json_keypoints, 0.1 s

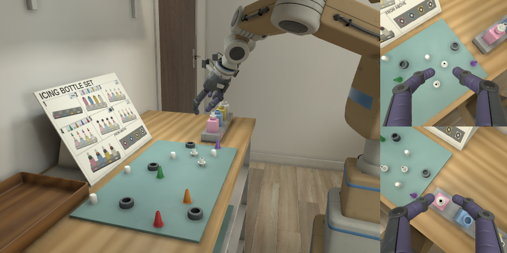R 590 -22 184, 41 35 -84, 64 -77 0, 30, tips 0 -24 146, 0 23 147. L 544 204 184, 49 -24 -84, -45 -89 0, 30, tips 0 24 146, 0 -23 147. Base. Camera 212 1076 425, 38 -87 -30, -92 -40 0
{"right": {"points": [540.5, -64.0, 285.1, 573.9, -3.2, 184.1, 605.8, -41.3, 183.9], "thumb": [0.0, -23.7, 146.1], "index": [0.0, 22.6, 146.7]}, "left": {"points": [485.7, 233.0, 284.3, 533.1, 181.5, 183.6, 555.4, 226.0, 183.7], "thumb": [0.0, 23.6, 146.0], "index": [0.0, -22.8, 146.6]}, "base": [0.0, 0.0, 0.000]}

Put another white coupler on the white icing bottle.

{"right": {"points": [540.2, -62.8, 285.6, 573.6, -2.0, 184.6, 605.6, -40.4, 184.4], "thumb": [0.0, -23.5, 146.1], "index": [0.0, 22.7, 146.7]}, "left": {"points": [485.2, 234.0, 284.4, 532.6, 182.5, 183.8, 555.0, 227.1, 183.8], "thumb": [0.0, 23.7, 146.0], "index": [0.0, -22.8, 146.5]}, "base": [0.3, 53.2, 0.044]}
